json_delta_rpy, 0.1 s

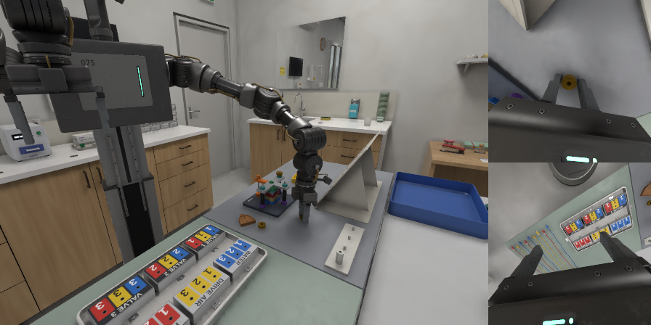R 459 -140 387, 0 0 -100, 0 100 0, 110. L 572 454 8, 0 0 -100, 82 -57 0, 34. Camera 1003 -117 465, -76 55 -33, 60 80 -3

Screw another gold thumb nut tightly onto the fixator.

{"left": {"grip": 0.00}}
